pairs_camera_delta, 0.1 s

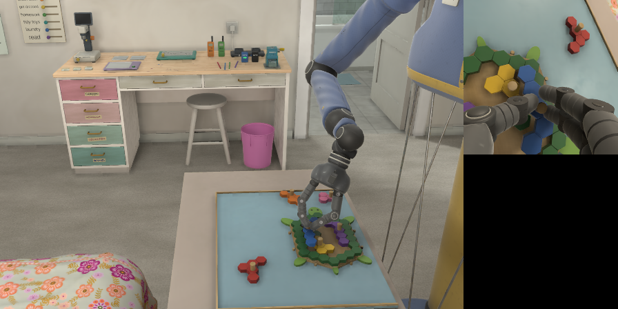R 225 192 1344, -41 91 6, -89 -41 21, 2, tips 0 -14 176, 15 6 176, -15 14 179. Camera 833, -1 -90 -43

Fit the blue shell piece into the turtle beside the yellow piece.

position x=+1 y=+6 z=+3 rotation rx=-0.2 ry=-0.2 rz=+0.3 grip=-2 thumb thumb_x=+0 thumb_y=+4 thumb_z=-2 index index_x=+0 index_y=+0 index_z=+1 middle middle_x=+0 middle_y=-7 middle_z=-2
